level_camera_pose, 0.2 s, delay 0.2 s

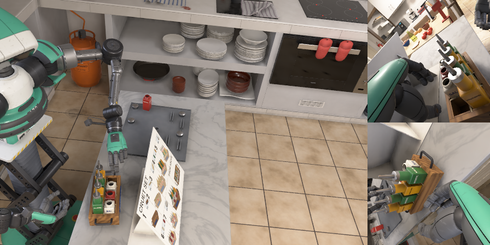R -362 1093 782, 30 7 95, 63 74 -26, 30, tips 15 24 125, 21 70 125, 4 69 125, -12 70 122, -28 72 109. L -188 1083 944, 12 94 -32, -18 33 93, 45, tips 15 -17 125, 24 -77 126, 7 -77 125, -10 -40 66, -22 -39 59. Base. Camera 1232, 6 66 75, 100 -9 0
R410773445530507595563574474030t500500500i500500500m500500500r500500500l500500500 L453771486512594468482533593045t500500500i500500500m500500500r500500500l500500500 B500500500

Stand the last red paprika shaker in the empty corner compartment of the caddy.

R410773446530507595563574474030l500499500 L457769511516594471464533587046
